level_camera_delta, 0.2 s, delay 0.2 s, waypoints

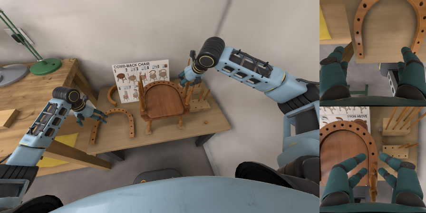R 143 375 428, -8 90 43, 98 0 17, 26, tips 19 -21 131, 19 21 131, -19 20 131, -19 -20 131. L -388 556 298, 0 100 0, 99 0 14, 112, tips 19 66 131, 19 -66 131, -19 -66 131, -19 66 131. Base. Head -8 54. Camera 716, 0 81 58, 100 0 0

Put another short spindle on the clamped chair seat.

R510470500499500500498t500500500i500501500m500500500r500500500 L500500500500500500500 B500500500 E502500
